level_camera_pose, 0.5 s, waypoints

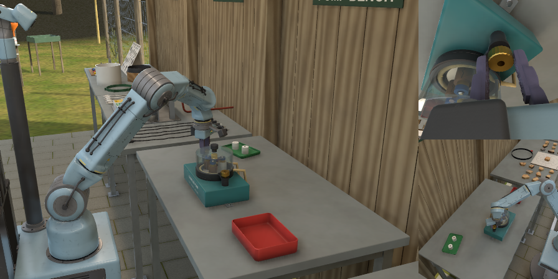R -30 554 1508, 1 100 0, 43 0 90, 29. Base. Camera 671, 0 32 95, 100 1 0
R492639627501600500543500590029 B500500500

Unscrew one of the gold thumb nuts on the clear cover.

R494639627501600500495500600044
